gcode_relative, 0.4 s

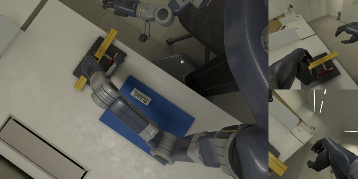R 323 -349 97, 51 -37 -78, 68 -39 63, 37, tips 15 21 124, 21 73 125, 4 73 126, -12 74 122, -28 75 109. L 397 -132 120, -26 -25 -93, -70 71 0, 12, tips 17 -28 107, 18 -66 108, 7 -43 74, -10 -40 66, -21 -39 59. Camera 306 69 943, -2 -9 -100, -98 19 0

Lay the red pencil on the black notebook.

M2
